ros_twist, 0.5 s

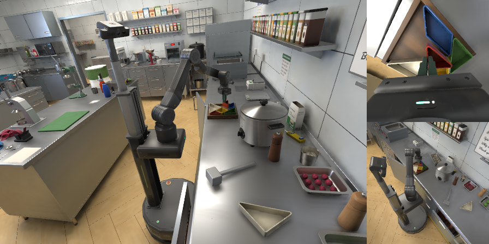R 477 445 104, 0 -1 -100, 69 -72 0, 3. Base. Camera 398 -993 715, -18 86 -48, 98 14 -11

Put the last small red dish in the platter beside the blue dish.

twist: {linear: {x: -0.001, y: 0.002, z: -0.008}, angular: {x: 0.01, y: 0.00, z: 0.00}}
gripper: {position: 0.000}
cmd_vel: {linear: {x: 0.000, y: 0.000}, angular: {z: 0.000}}
